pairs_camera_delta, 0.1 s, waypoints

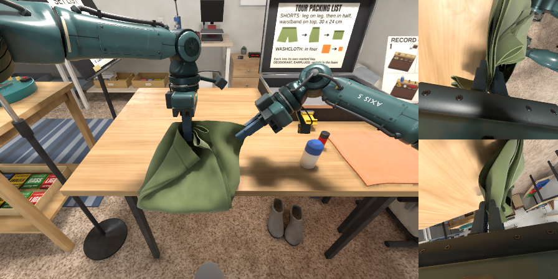R 83 -13 483, -75 57 33, -1 49 -87, 5. L -55 -12 481, 0 87 49, -1 49 -87, 8. Base. Head 0 38. Camera 1187, 0 -79 -62

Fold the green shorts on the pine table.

R: position x=+2 y=+0 z=+18 rotation rx=-2.0 ry=+0.0 rz=+0.0 grip=+1 | L: position x=+3 y=+0 z=+18 rotation rx=-1.5 ry=-0.4 rz=-0.3 grip=-4 | base forward=+0 left=+0 turn_left=+0.0 | head pan=+1.0 tilt=-0.4
